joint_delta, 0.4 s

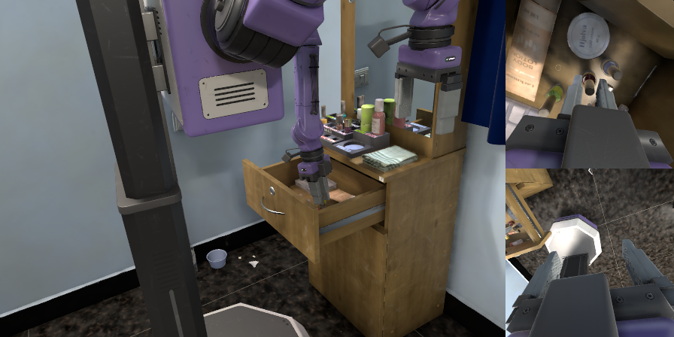R joints 154 47 26 135 -46 -69 77, 366 -214 919, 0 0 -100, 0 -100 0, 94. L joints 93 8 11 102 -5 14 -74, 365 177 567, 9 -19 -98, -90 -44 1, 24. Torso joints 699. Base. Camera -116 -764 1159, 26 87 -41, 94 -33 -9

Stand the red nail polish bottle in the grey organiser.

L500495498502501507499476 B500500500
